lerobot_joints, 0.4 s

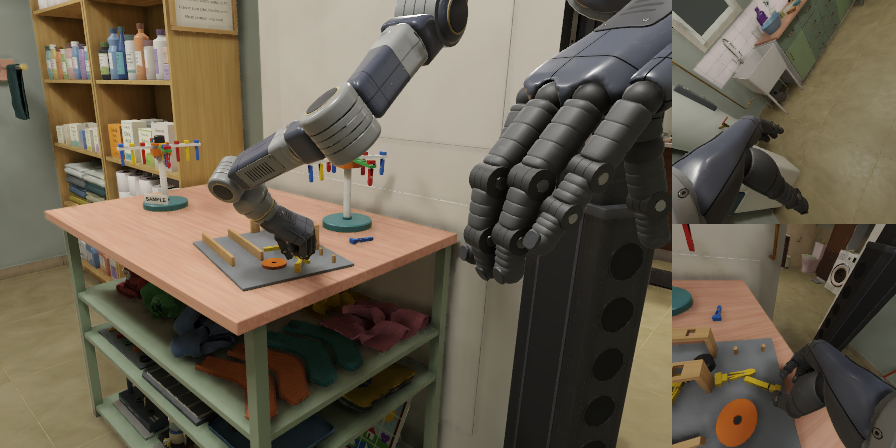R joints -31 55 109 72 -97 -87 161, 294 -358 851, -12 -39 -91, -95 30 0, 11, tips 15 29 124, 15 65 126, 7 43 74, -10 40 66, -22 39 59. L joints -59 -55 117 128 77 -93 -6, 284 406 1129, 0 0 -100, -100 0 0, 96, tips 15 12 123, 21 -106 124, 4 -106 125, -13 -107 122, -28 -104 102. Torso joints 699. Base. Camera 486 626 1215, -26 -92 -28, -96 27 0
{"right_j1.pos": -31.0, "right_j2.pos": 55.0, "right_j3.pos": 108.8, "right_j4.pos": 72.5, "right_j5.pos": -97.3, "right_j6.pos": -86.8, "right_j7.pos": 160.8, "right_grip.pos": 11, "right_thumb_x.pos": 15.3, "right_thumb_y.pos": 28.5, "right_thumb_z.pos": 124.1, "right_index_x.pos": 15.3, "right_index_y.pos": 64.9, "right_index_z.pos": 125.7, "right_middle_x.pos": 6.5, "right_middle_y.pos": 43.4, "right_middle_z.pos": 74.4, "right_ring_x.pos": -9.7, "right_ring_y.pos": 40.1, "right_ring_z.pos": 65.8, "right_little_x.pos": -21.7, "right_little_y.pos": 39.3, "right_little_z.pos": 59.3, "left_j1.pos": -59.4, "left_j2.pos": -55.0, "left_j3.pos": 116.6, "left_j4.pos": 127.6, "left_j5.pos": 77.3, "left_j6.pos": -93.2, "left_j7.pos": -6.0, "left_grip.pos": 100, "left_thumb_x.pos": 15.0, "left_thumb_y.pos": 12.0, "left_thumb_z.pos": 123.1, "left_index_x.pos": 21.1, "left_index_y.pos": -105.6, "left_index_z.pos": 124.2, "left_middle_x.pos": 4.0, "left_middle_y.pos": -106.2, "left_middle_z.pos": 125.3, "left_ring_x.pos": -12.6, "left_ring_y.pos": -106.9, "left_ring_z.pos": 121.5, "left_little_x.pos": -28.2, "left_little_y.pos": -104.3, "left_little_z.pos": 102.2, "t1.pos": 699.3, "forward.pos": 0.0, "left.pos": 0.0, "turn_left.pos": 0.0}

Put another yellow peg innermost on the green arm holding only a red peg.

{"right_j1.pos": -29.5, "right_j2.pos": 52.7, "right_j3.pos": 108.8, "right_j4.pos": 68.0, "right_j5.pos": -96.1, "right_j6.pos": -85.6, "right_j7.pos": 163.4, "right_grip.pos": 11, "right_thumb_x.pos": 15.3, "right_thumb_y.pos": 28.3, "right_thumb_z.pos": 124.1, "right_index_x.pos": 15.1, "right_index_y.pos": 65.3, "right_index_z.pos": 125.7, "right_middle_x.pos": 6.5, "right_middle_y.pos": 43.5, "right_middle_z.pos": 74.3, "right_ring_x.pos": -9.7, "right_ring_y.pos": 40.1, "right_ring_z.pos": 65.6, "right_little_x.pos": -21.4, "right_little_y.pos": 39.2, "right_little_z.pos": 59.6, "left_j1.pos": -59.5, "left_j2.pos": -55.0, "left_j3.pos": 116.6, "left_j4.pos": 127.6, "left_j5.pos": 77.3, "left_j6.pos": -93.2, "left_j7.pos": -6.0, "left_grip.pos": 100, "left_thumb_x.pos": 15.0, "left_thumb_y.pos": 11.9, "left_thumb_z.pos": 123.1, "left_index_x.pos": 21.1, "left_index_y.pos": -105.6, "left_index_z.pos": 124.2, "left_middle_x.pos": 4.0, "left_middle_y.pos": -106.2, "left_middle_z.pos": 125.3, "left_ring_x.pos": -12.6, "left_ring_y.pos": -106.9, "left_ring_z.pos": 121.5, "left_little_x.pos": -28.2, "left_little_y.pos": -104.3, "left_little_z.pos": 102.2, "t1.pos": 699.3, "forward.pos": 0.0, "left.pos": 0.0, "turn_left.pos": 0.0}
